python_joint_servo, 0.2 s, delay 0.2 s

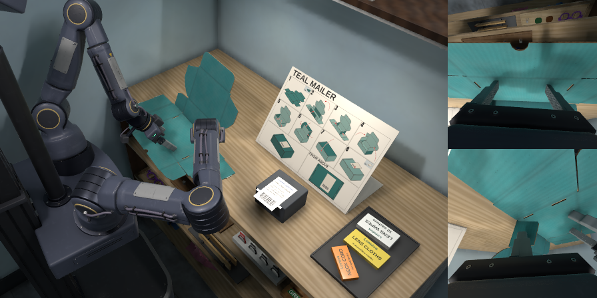R joints 51 59 77 115 -77 44 1, 483 -89 66, 34 54 -77, -84 54 0, 0. L joints -19 37 19 135 -108 43 124, 385 41 18, 56 -6 -83, 11 99 0, 100. Torso joints 452. Base. Camera -42 -977 1043, 39 59 -71, 83 -56 -1
right.servo_j([0.888, 1.031, 1.351, 2.003, -1.344, 0.772, 0.013])
right.gripper.move(0.000)
left.servo_j([-0.337, 0.642, 0.324, 2.356, -1.885, 0.745, 2.170])
left.gripper.move(0.100)
torso.move(0.452)
base.move(0.000, 0.000, 0.000)

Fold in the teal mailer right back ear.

right.servo_j([0.717, 1.032, 1.248, 2.002, -1.509, 0.729, 0.287])
left.servo_j([-0.327, 0.675, 0.313, 2.343, -1.905, 0.741, 2.183])
torso.move(0.450)
